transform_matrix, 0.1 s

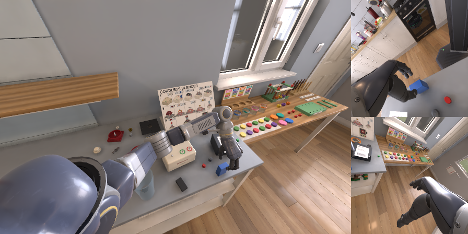R 400 -378 341, 0 0 -100, 100 0 0, 96, tips 15 -12 123, 21 106 124, 4 106 125, -13 107 122, -28 104 102. L 505 -14 110, 0 0 -100, 60 80 0, 40, tips 15 -19 124, 24 -74 125, 6 -74 126, -10 -40 66, -22 -39 59. Base. Head 28 39. Camera 109 38 657, 68 37 -64, 48 -88 0
right matrix: 0.000 1.000 -0.002 0.400 1.000 0.000 0.002 -0.378 0.002 -0.002 -1.000 0.341; gripper: 0.096; thumb: 0.015 -0.012 0.123; index: 0.021 0.106 0.124; middle: 0.004 0.106 0.125; ring: -0.013 0.107 0.122; little: -0.028 0.104 0.102
left matrix: -0.802 0.597 0.003 0.505 0.597 0.802 0.003 -0.014 -0.001 0.004 -1.000 0.110; gripper: 0.040; thumb: 0.015 -0.019 0.124; index: 0.024 -0.074 0.125; middle: 0.006 -0.074 0.126; ring: -0.010 -0.040 0.066; little: -0.022 -0.039 0.059
base: 0.000 0.000 0.000
head: 0.496 0.689

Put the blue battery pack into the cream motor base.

right matrix: 0.000 1.000 -0.001 0.400 1.000 0.000 0.000 -0.378 0.000 -0.001 -1.000 0.341
left matrix: -0.799 0.602 0.003 0.504 0.602 0.799 0.000 -0.014 -0.003 0.002 -1.000 0.104; thumb: 0.016 -0.019 0.124; index: 0.024 -0.075 0.125; middle: 0.006 -0.074 0.125; ring: -0.010 -0.040 0.065; little: -0.021 -0.039 0.059
head: 0.494 0.689
